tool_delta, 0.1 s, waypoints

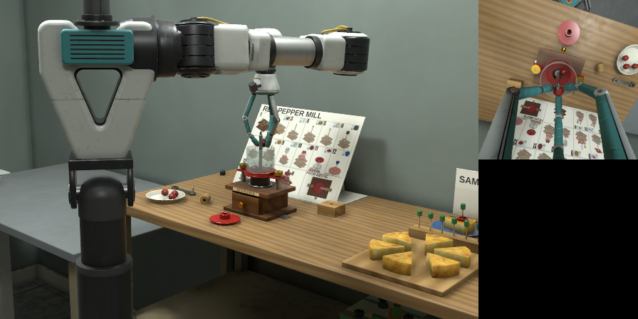R 77 361 1882, 0 100 0, -54 0 84, 21, tips 0 -17 199, 16 9 200, -13 8 200. Base. Camera 566, 0 21 98, 100 -1 0

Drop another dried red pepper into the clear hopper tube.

R500500499499500500502t500498500i500501500m498501500 B500500500
